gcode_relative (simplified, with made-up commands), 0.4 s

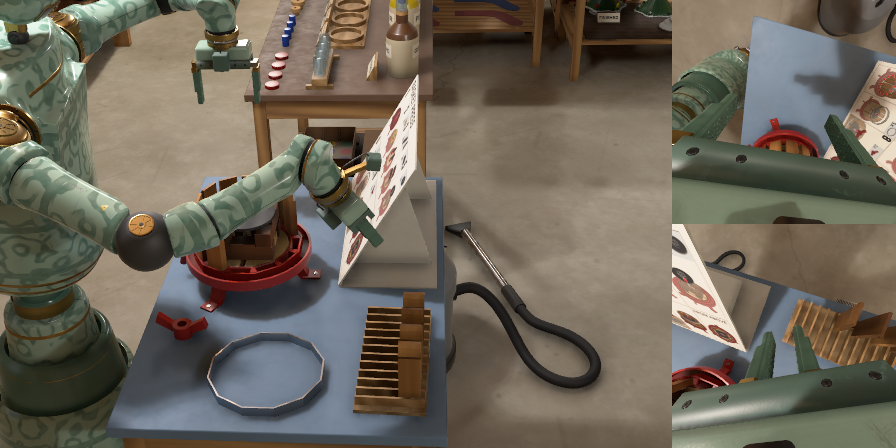R 675 -227 993, 48 22 -85, 41 -91 0, 24. L 407 243 1056, 0 0 -100, 99 -11 0, 110. Base. Camera 602 -1648 1915, 1 85 -53, 100 -4 -4

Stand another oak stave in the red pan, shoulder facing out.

T1 G91 G1 X52.2 Y-79.4 Z-12.9 A0.3 B0.0 C-27.9 S23.7
